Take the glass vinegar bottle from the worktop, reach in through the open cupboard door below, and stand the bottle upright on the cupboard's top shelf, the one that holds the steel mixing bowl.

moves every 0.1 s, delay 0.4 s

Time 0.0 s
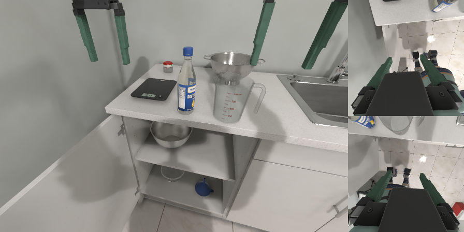C535 R547526324499600499597500474080e562500263 L457531348500600501597500474080e426498290

hold
R500502500 L500502500
R500508500e500508500 L500508500e500508500
R500516500e499517500 L500516500e501517500
R500523500e501521500 L500523500e500522500
R500526500e505520498 L500526500e497522500
R500523500e504520499 L500523500e498521500
R500521500e501520499 L500521500e499520500
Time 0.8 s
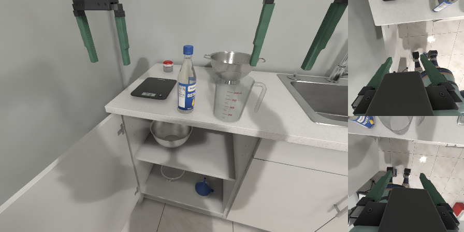C535 R547526324499600499597500474080e563498263 L457531348501600501597500474080e426497290

R500521500e500520499 L500521500e499520500
R500520500e500520500 L500520500e500520500
R500519500e500520500 L500519500e501520500
R500519500e499520500 L500519500e501520500
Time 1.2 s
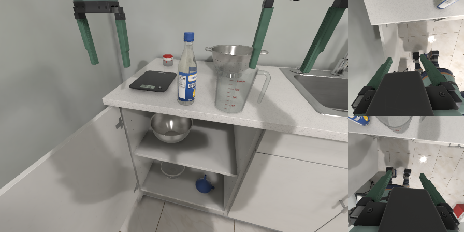C535 R547527324499600499597500474080e564498263 L457532348500600500597500474080e425497290

R500515500e496521502 L500515500e503519500
R500508500e494516503 L500507500e504514500
hold
hold
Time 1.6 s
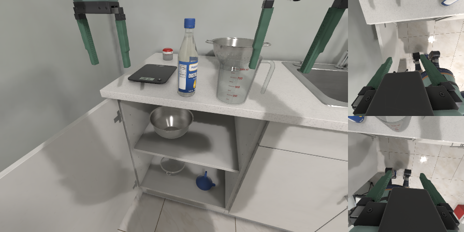C535 R547528324499600499597500474080e564498263 L457533348500600500597500474080e425497290

R500500500
hold
hold
L504508510510502497500e481502495
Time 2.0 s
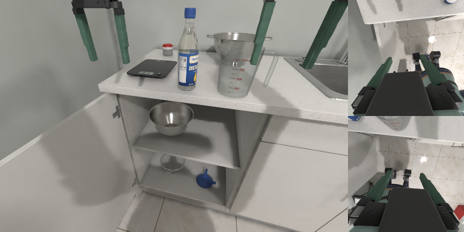C535 R547526324499600499597500474080e562500264 L457530348501600501597500474080e426498290

L510517523524504493500e456509490
L515520530533506490500e443520491
L521519532538507488500e443531496
L525515533541506487500e449538499
L529509528540505487500e463536502
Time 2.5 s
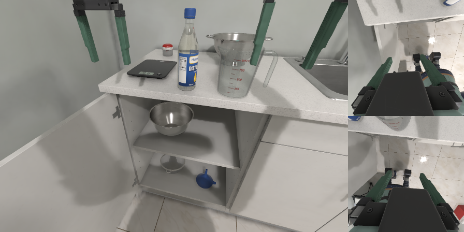C535 R547526324499600499597500474080e562500263 L458532350502600506596500473080e423498289

L533504522537505488500e477530505
L537497514532504489500
L540490506526502490500
L543483496519500492500
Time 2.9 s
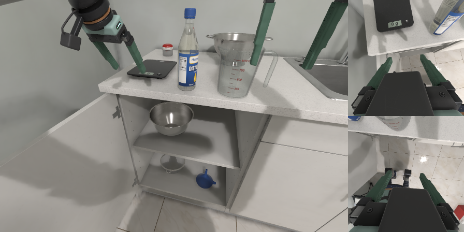C535 R547526324499600499597500474080e563500264 L466540364519581555594502465080e400510287

L546476488512498493500e531481511
L541474485505496495500
L533476484500496497500
L521484488497497498500
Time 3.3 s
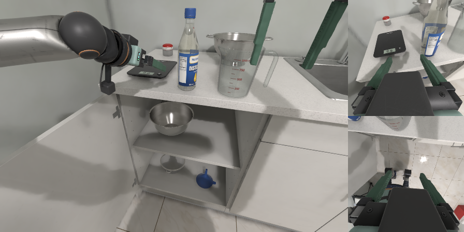C535 R547526324499600499597500474080e562500264 L482540370533543584592504462080e397517290

L509492494
hold
hold
hold
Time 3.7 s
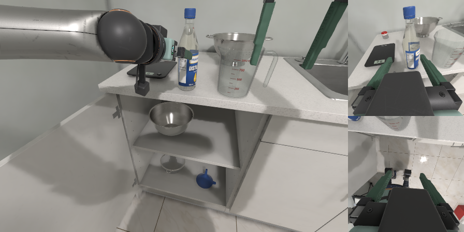C535 R547526324499600499597500474080e562500264 L499530364531532589594501466080e410509294

L506505511
L512511522e515502510
L515515528
L515514529
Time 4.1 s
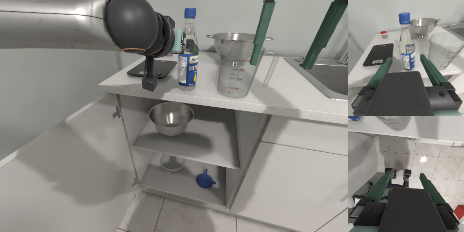C535 R547526324499600499597500474080e562500264 L501527362531533589595500468080e413507294

L513513528
L510511526
L508508523e513506508
L507507519
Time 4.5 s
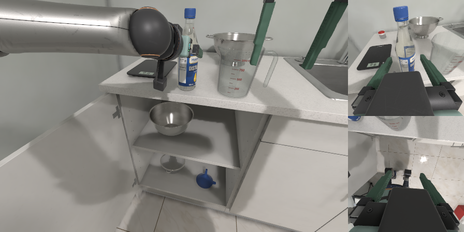C535 R547526324499600499597500474080e562500264 L506532372531533589595500468080e418508297

L503504510
L501501503
hold
L500500500500500500460
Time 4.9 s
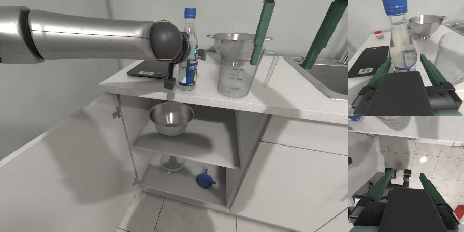C535 R547526324499600499597500474080e562500264 L511536383531533589595500467080e425512303

L500500500500500500460
L500500500500500500460
L502501499500500500460
L501501499500500500490
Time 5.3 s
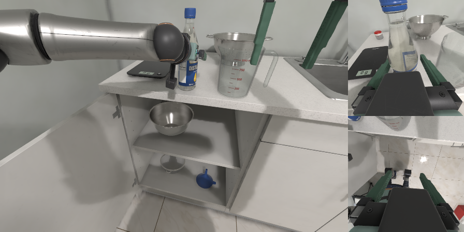C535 R547526324499600499597500474080e562500264 L511537385531533589595500467079e427513304

R500500500 L501501499500500500490
L501501499500500500490
hold
hold
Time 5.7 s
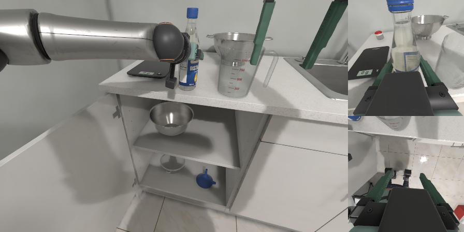C535 R547526324499600499597500474080e562500264 L511537385530533589595500468064e427513304

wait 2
L501490497
L499479492
L494474479e491486487
L488479463501499499500e484485484
L487491453501498500500e481488483
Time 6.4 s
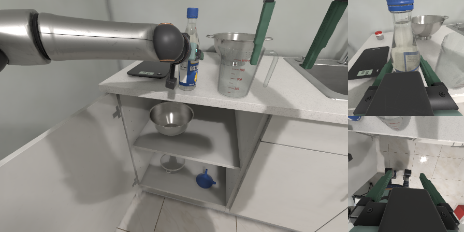C535 R547526324499600499597500474080e562500264 L511537385530533589595500468064e427513304

L487501451501498500500e482491485
L491518456e489495491
L495532465500498499500e498500499
L501545479e508506509
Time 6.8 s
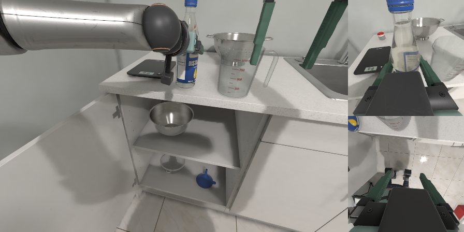C536 R547526324499600499597500474080e562500263 L508530373530533589595500469064e423508299

L506550491e516512517
L508552497e520516520
L509552498e522519521
L509552498e524522521
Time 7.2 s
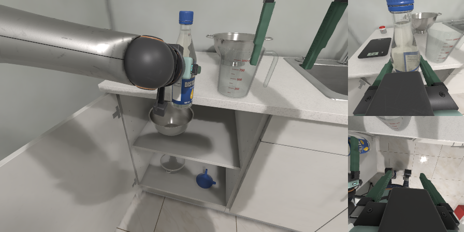C535 R547526324499600499597500474080e562500263 L505541356527533590596500471064e418506295

L509553498e525525520
L509552498e526528519
L508552498e526531517
L508552498e525533515
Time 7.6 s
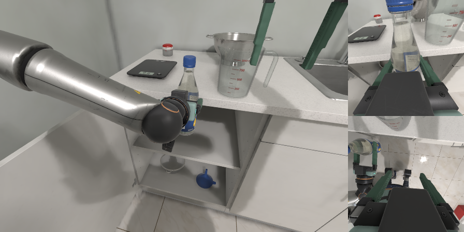C535 R547526324499600499597500474080e562500263 L508565355527533590596500472064e426513304

L509553499500501500500e519543515
L510551500e514550513
L510551503500501501500e508553510
L515545511500503501500e505552505
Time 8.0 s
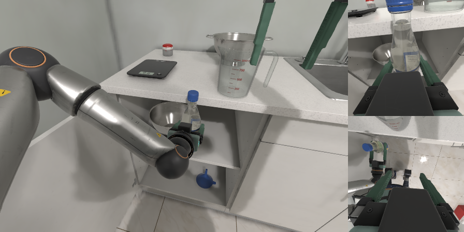C535 R547526324499600499597500474080e562500263 L512588354527533590596500472064e438525313

L517539519500504500500e503543501
L516525521500504500500
L514510518500504500500
L509501510500503500500
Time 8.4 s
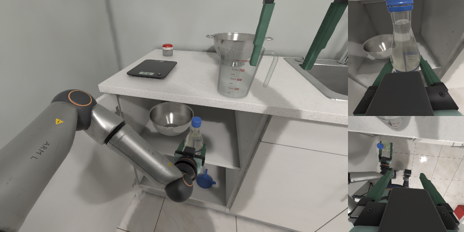C536 R547526324499600499597500474080e563500263 L517612355528533590595500470064e445547318

hold
hold
L499496501
L500497503
